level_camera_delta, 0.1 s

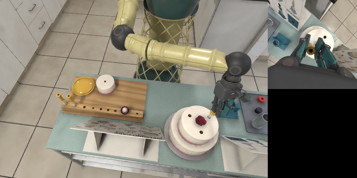R 371 672 319, 8 95 -30, -97 0 -26, 24. Camera 991, 0 84 54, 100 1 0

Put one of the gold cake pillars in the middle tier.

R499528500500500500477
